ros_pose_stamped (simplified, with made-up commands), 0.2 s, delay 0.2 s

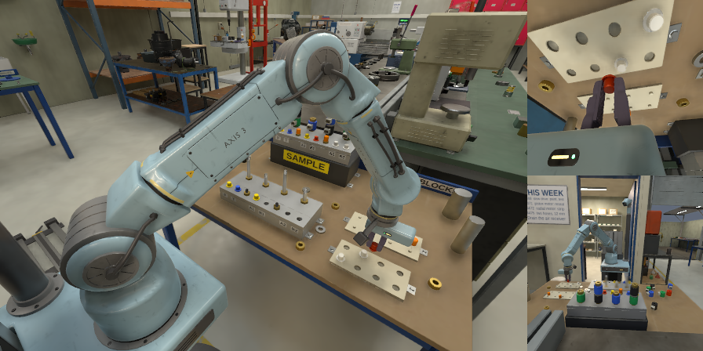R 516 -317 72, 1 0 -100, -1 100 0, 14. Base. Camera -3 -343 572, 67 50 -55, 60 -80 0
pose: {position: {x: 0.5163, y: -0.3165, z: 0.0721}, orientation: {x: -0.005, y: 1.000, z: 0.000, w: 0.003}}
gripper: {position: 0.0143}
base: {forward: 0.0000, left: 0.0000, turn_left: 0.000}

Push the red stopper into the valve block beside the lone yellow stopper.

pose: {position: {x: 0.5099, y: -0.2062, z: 0.1034}, orientation: {x: -0.005, y: 1.000, z: 0.001, w: 0.002}}
gripper: {position: 0.0000}
base: {forward: 0.0000, left: 0.0002, turn_left: 0.000}
